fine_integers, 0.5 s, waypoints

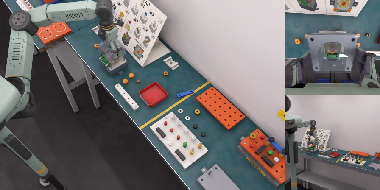R 724 -82 131, 0 0 -100, -30 -95 0, 103. Base. Camera 48 -783 1144, 44 34 -83, 58 -82 -3
72423,-8215,13084,31015,-4744,-40,10335,0,0,0

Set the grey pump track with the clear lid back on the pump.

72404,-8226,12024,31093,-4236,-77,9197,-6,-12,0
